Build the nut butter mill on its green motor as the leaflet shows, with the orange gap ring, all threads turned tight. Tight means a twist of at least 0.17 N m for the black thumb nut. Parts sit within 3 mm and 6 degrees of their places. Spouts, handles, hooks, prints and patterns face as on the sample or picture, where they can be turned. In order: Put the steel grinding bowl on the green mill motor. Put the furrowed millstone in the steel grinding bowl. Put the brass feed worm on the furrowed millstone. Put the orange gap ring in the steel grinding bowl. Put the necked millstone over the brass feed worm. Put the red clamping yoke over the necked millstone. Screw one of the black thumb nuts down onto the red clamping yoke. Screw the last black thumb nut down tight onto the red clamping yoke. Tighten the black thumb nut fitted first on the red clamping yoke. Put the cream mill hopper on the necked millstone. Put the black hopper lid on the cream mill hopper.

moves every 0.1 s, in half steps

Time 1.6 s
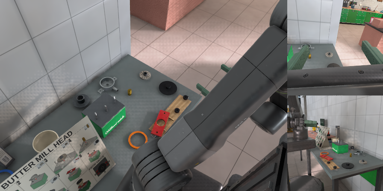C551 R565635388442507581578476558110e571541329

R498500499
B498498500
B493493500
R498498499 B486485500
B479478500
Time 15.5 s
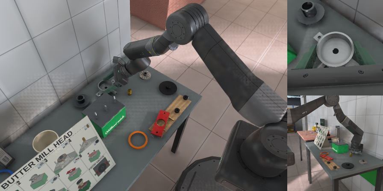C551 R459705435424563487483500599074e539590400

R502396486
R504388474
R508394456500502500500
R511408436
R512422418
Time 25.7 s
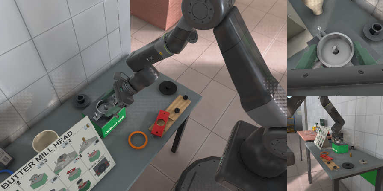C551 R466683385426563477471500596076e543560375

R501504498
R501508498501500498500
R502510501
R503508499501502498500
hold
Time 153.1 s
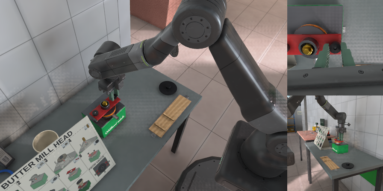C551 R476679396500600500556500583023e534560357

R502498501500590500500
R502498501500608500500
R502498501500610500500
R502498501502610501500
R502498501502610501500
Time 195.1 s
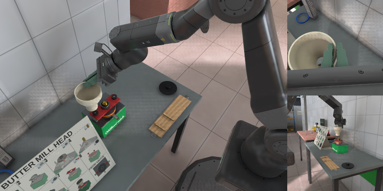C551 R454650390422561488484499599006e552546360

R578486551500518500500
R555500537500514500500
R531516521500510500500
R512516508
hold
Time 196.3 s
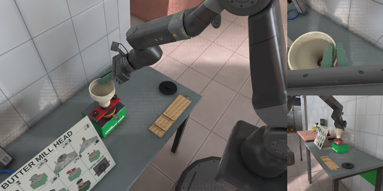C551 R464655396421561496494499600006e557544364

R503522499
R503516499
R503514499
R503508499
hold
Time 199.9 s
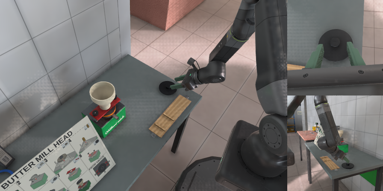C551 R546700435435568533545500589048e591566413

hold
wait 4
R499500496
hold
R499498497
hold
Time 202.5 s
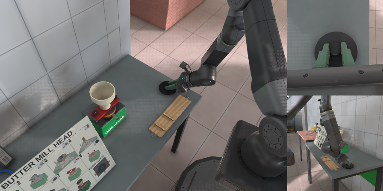C551 R539708438435569533546500589023e585574417

hold
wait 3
R501476498
R499448497500498500500
R496420494500494500500
R492402491500492500500
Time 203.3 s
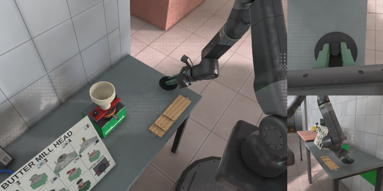C551 R538696438434569531543500590023e585565411

R485392487500490500500
R475390479500488500500
R463396471500486500500
R455402464502484501500
R442412458500484500500
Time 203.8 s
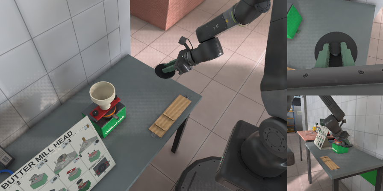C551 R529669431431568523531500595023e585543386

R434420451500484500500
R426432444500482500500
R419442440499482502500
R413454438499482502500
R412462435500482500500
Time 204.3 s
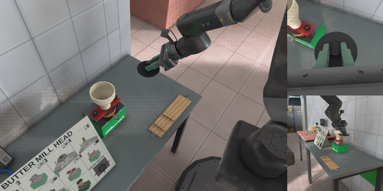C551 R508653416428568511516500599023e580534367

R412466433500482500500
R412468433499482502500
R412470433499482502500
R412470433500482500500
R412470433502484501500
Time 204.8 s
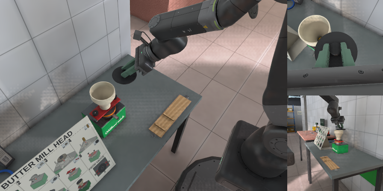C551 R484646398427569499499500600023e573534357

R412472433501484503500
R418484437499482502500
R428502445500482500500
R453522463500488500500
R480532483499492502500
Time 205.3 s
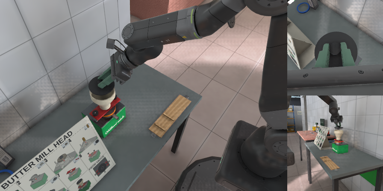C551 R466646385428569490486500599023e563537353

R499522496
R504508499
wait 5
R502498501
hold
hold
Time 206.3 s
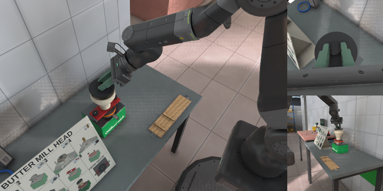C551 R466648385427568489485500599023e561538355

hold
R503506499
R502514501
R502516501
R503512499
R503510499
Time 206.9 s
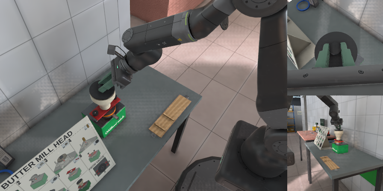C551 R466652385427568489485500599023e559540356

R503510499
hold
hold
hold
R500502500501500498513
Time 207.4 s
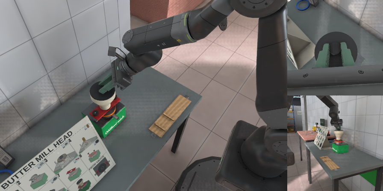C551 R466653385427568489485500599023e559540357

hold
hold
hold
hold
R503498499
hold
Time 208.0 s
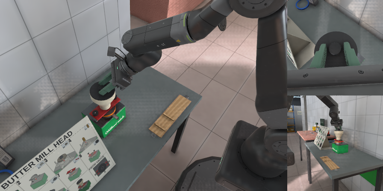C551 R466653385428568489485500599036e558540357

hold
hold
R508484501
R520466502500500500534
R540452505
R557448506
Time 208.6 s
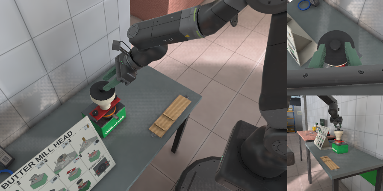C551 R472646386428568489485500599051e564537355

R568448510
R577450510
R575454510
R566458509
R551468506
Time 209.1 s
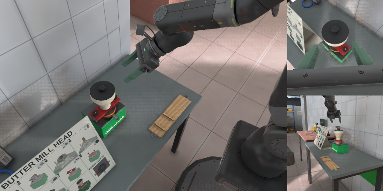C551 R490634389428568489485500599070e581529349

R535478503500500500500
R518490502
hold
hold
hold
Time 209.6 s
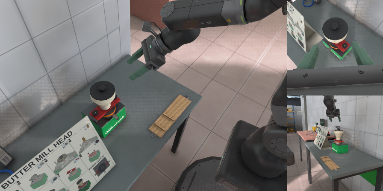C551 R494632389428568489485500599070e585527348

hold
R501498498
hold
hold
hold
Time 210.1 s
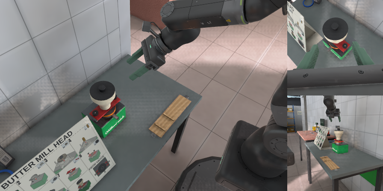C551 R494632389428568489485500599070e585527348

done
